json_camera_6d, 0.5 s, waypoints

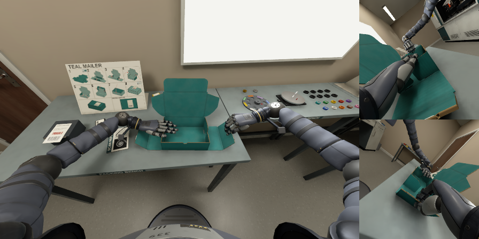R 255 68 617, -42 64 64, -90 -23 -37, 0, tips 15 40 124, 21 52 126, 4 52 124, -13 50 122, -28 49 109. L -97 102 655, 49 65 58, -87 32 38, 27, tips 51 -105 75, 27 -144 97, 4 -150 106, -18 -144 98, -40 -123 84. Base. Head 0 48. Camera 1411, 0 -67 -74
{"right": {"position": [0.255, 0.068, 0.617], "rotation": [0.085, 0.737, -0.671, -0.901, -0.231, -0.367], "gripper": 0.000, "thumb": [0.015, 0.040, 0.124], "index": [0.021, 0.052, 0.126], "middle": [0.004, 0.052, 0.124], "ring": [-0.013, 0.050, 0.122], "little": [-0.028, 0.049, 0.109]}, "left": {"position": [-0.097, 0.102, 0.655], "rotation": [-0.060, 0.694, -0.718, -0.870, 0.316, 0.378], "gripper": 0.027, "thumb": [0.051, -0.105, 0.075], "index": [0.027, -0.144, 0.097], "middle": [0.004, -0.150, 0.106], "ring": [-0.018, -0.144, 0.098], "little": [-0.040, -0.123, 0.084]}, "base": [0.000, 0.000, 0.000], "head": [-0.002, 0.836]}

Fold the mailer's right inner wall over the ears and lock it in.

{"right": {"position": [0.226, 0.048, 0.596], "rotation": [0.079, 0.739, -0.669, -0.993, -0.001, -0.118], "gripper": 0.000, "thumb": [0.019, 0.073, 0.106], "index": [0.019, 0.031, 0.116], "middle": [0.005, 0.045, 0.121], "ring": [-0.012, 0.045, 0.119], "little": [-0.027, 0.049, 0.109]}, "left": {"position": [-0.098, 0.106, 0.658], "rotation": [-0.059, 0.687, -0.725, -0.874, 0.315, 0.370], "gripper": 0.028, "thumb": [0.052, -0.104, 0.075], "index": [0.027, -0.144, 0.097], "middle": [0.004, -0.153, 0.102], "ring": [-0.018, -0.144, 0.098], "little": [-0.040, -0.121, 0.088]}, "base": [0.000, 0.000, 0.000], "head": [-0.001, 0.835]}
